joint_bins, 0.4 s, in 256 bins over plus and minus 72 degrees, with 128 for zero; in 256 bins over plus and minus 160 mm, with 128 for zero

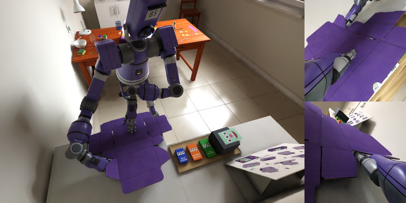R joints 44 38 9 66 82 -71 -80, 533 -394 775, 25 14 -96, 63 73 27, 29, tips 56 104 75, 27 142 99, 4 153 102, -18 144 97. L joints 73 0 -98 114 11 -98 83, 278 -163 791, -4 1 -100, -91 41 4, 33, tips 56 -104 75, 26 -144 96, 4 -159 94, -18 -147 94. Torso joints 415. Base. Camera 871 -270 1644, -61 27 -75, 42 91 -1

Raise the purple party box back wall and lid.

131 136 118 142 125 111 134 81 127 128 127 128 129 126 128 128 128 128 128 128 128 128 128 128 128 128 128 48 128 128 128 129 127 126 128 130 130 128 128 128 128 128 128 128
